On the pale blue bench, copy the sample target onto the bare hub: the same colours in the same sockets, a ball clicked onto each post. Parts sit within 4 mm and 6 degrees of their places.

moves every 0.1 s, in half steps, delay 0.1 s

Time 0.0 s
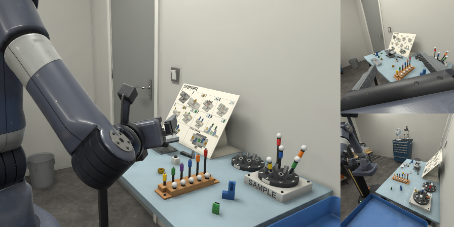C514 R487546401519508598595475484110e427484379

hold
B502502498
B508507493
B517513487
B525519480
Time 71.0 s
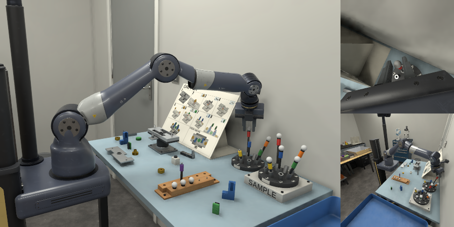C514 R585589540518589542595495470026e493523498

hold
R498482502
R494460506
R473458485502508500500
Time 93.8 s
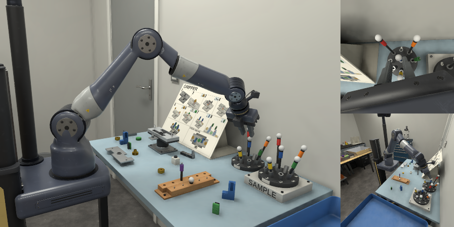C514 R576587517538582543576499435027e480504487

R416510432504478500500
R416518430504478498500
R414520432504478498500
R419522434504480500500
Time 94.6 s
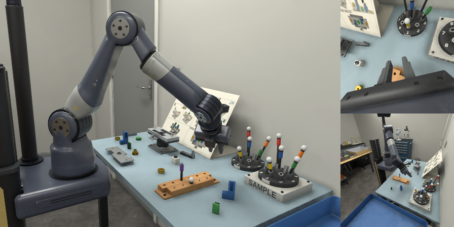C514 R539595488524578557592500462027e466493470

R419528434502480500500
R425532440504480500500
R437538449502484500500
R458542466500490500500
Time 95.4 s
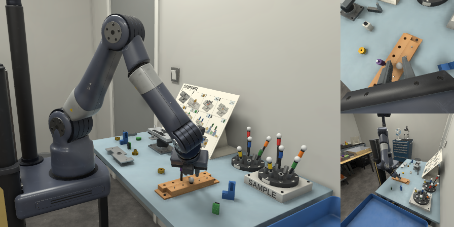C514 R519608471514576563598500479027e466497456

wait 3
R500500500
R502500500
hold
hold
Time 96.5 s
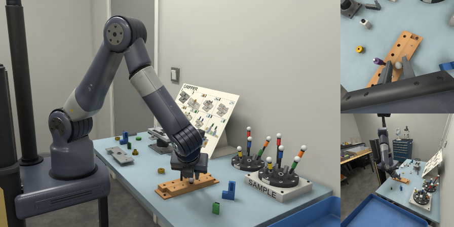C514 R519611470514577562598499479027e467498456

R500512500
hold
hold
hold
R498498502500500500473
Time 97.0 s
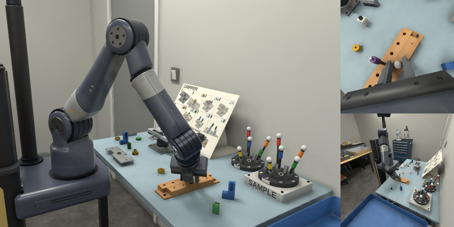C514 R519614470514577562598499479027e469499455

hold
hold
hold
hold
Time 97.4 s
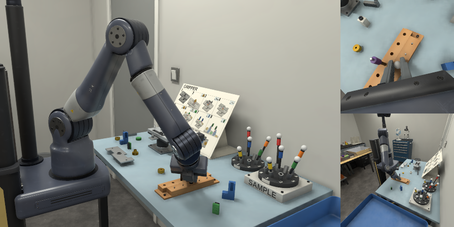C514 R519614471514577562598499479017e469499455

hold
R502488502500502500500
R506470504500504502500
R523456511502510504500
R549454524504522506500
R568460535504532508500
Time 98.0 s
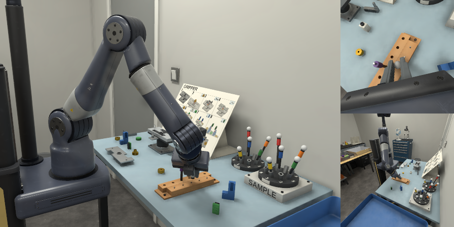C514 R521608472516577562597500475017e466497457

R576466538504534508500
R578472538504536510500
R576476536504536510500
R574478536504536508500
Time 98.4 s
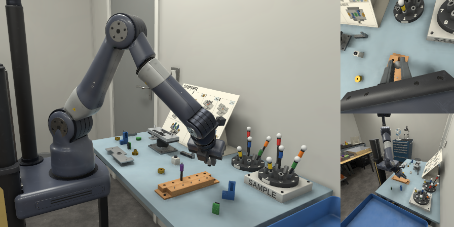C514 R537600480525576559587508452017e468496464

R576480536504538508500
R576480536504536510500
R576480536504536510500
R576480536504536508500
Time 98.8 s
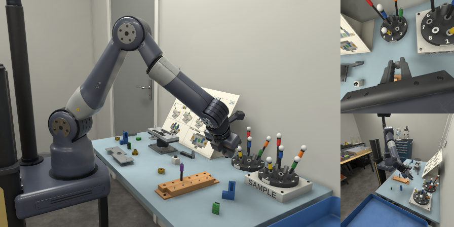C514 R554596488535577554570516431017e471497469

R574482534504536508500
R574482534504536510500
R574484536504536510500
R570488539504536510500
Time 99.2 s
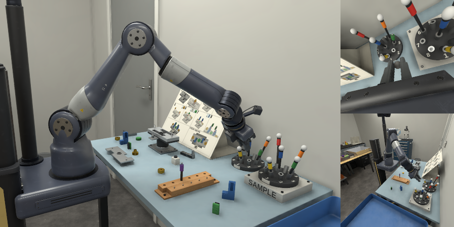C514 R571592496543578546547523415017e476501475

R566494537502534508500
R550506532502528506500
R525520523502518504500
R509522514
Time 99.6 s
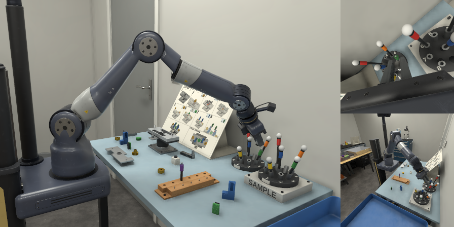C514 R585590503548580537526528407017e483507482

hold
hold
hold
hold
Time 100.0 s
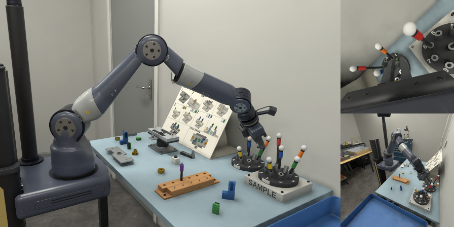C514 R587594505549580535520529406017e484509483

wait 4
R500498500502502500500
R504498502
R508500502504500500500
R508500504
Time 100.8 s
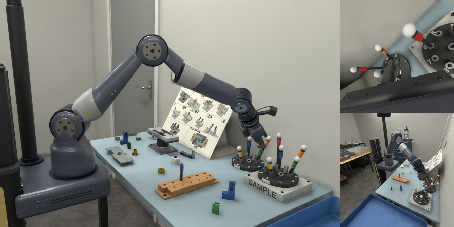C514 R588594506549580536520530407017e485509483

R508500504502500500500
R508500504
R508502504
R508504504
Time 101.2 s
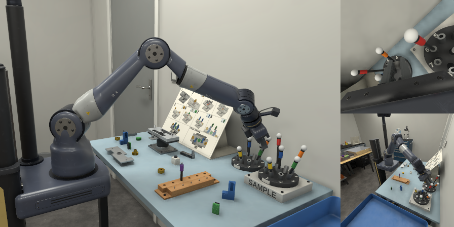C514 R590594506549579537520531407017e486511483

R506504504
R500502502
R498502500
R496506502
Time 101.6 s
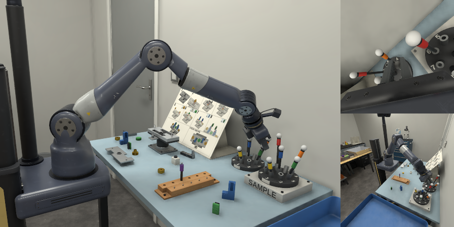C514 R591596507549579537520531407017e488513483

R496508502
R496510502
R496510502
R496510502
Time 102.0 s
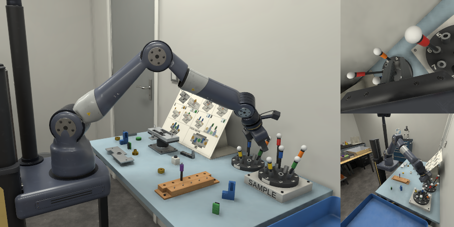C514 R591598508549579537520531407017e488513484

R494512504
R492516504500500502500
R492520506
R492526506
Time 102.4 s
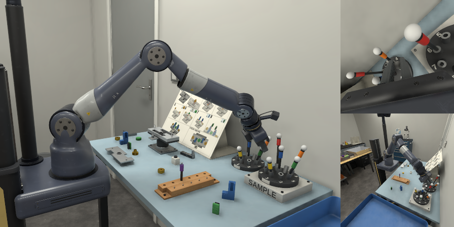C514 R591598508550578537519531407017e488513484

R500500500500500500500
R498500500500500502500
hold
hold
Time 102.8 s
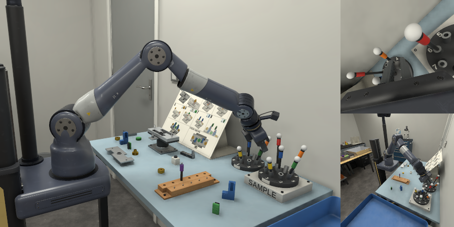C514 R591598508550578537519532407017e488513484

hold
hold
R498500500500498502510
R498500500498498502509
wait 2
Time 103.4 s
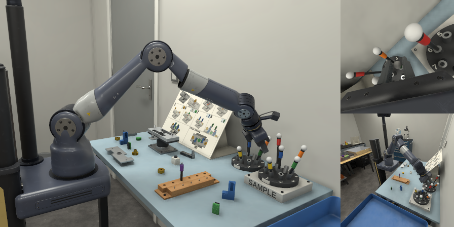C514 R591598508549579537520531407026e488513484

hold
R500486496
R501468490
R489452483
R467444478
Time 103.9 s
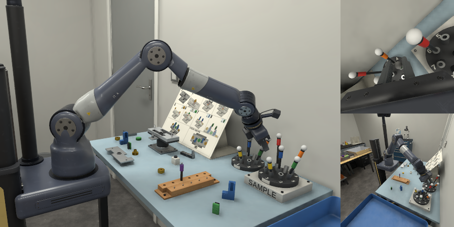C514 R591595507549579537520531407026e488512483

R445444475
R429450476
R419456476
R415460476
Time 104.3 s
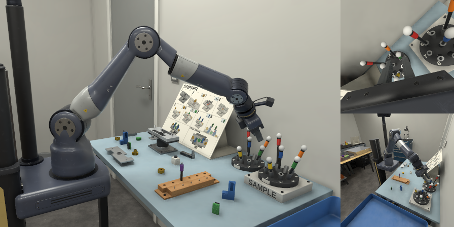C514 R581584502549579537520531407026e477501481

R421464480500500502500
R427466482
R449472485
R474478491
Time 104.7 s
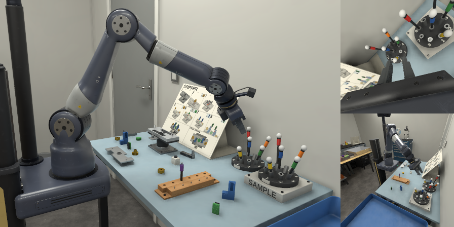C514 R563576497549579536519531407026e461490479

R490488497
R498494498
hold
hold
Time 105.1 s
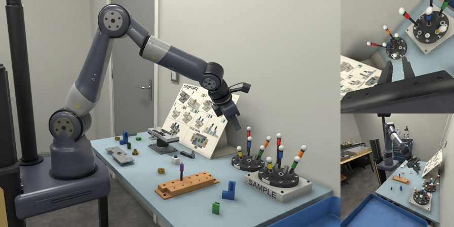C514 R560573496549579537519531407026e457488479

R498500500
hold
hold
hold
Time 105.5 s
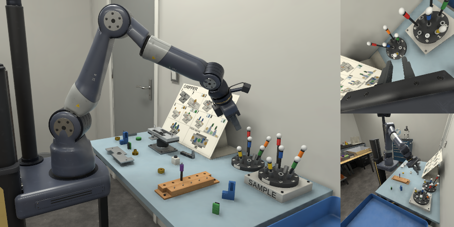C514 R560573496549579537519531407026e458488479

hold
hold
hold
